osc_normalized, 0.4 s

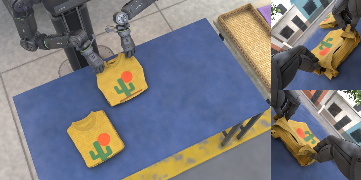R 353 -16 867, 12 3 -99, 97 22 13, 1, tips 13 32 105, 20 44 106, 3 46 107, -11 42 103, -24 43 92. L 355 141 866, 14 -3 -99, -97 20 -14, 0, tips 12 -33 105, 19 -42 106, 4 -42 106, -11 -38 102, -23 -40 92. Base. Camera 1172 -218 2268, -40 19 -90, 50 87 -4

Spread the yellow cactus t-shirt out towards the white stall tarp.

[-0.029, 0.028, -0.075, -0.013, 0.038, -0.001, 0.23, -0.017, -0.190, 0.050, 0.002, 0.139, 0.016, 0.001, 0.099, 0.005, -0.001, 0.065, -0.001, 0.006, 0.064, -0.003, -0.026, 0.001, -0.089, 0.000, 0.000, 0.000, 1.00, 0.000, 0.000, 0.000, 0.000, 0.000, 0.000, 0.000, 0.000, 0.000, 0.000, 0.000, 0.000, 0.000, 0.000, 0.000, 0.000, 0.000, 0.000]
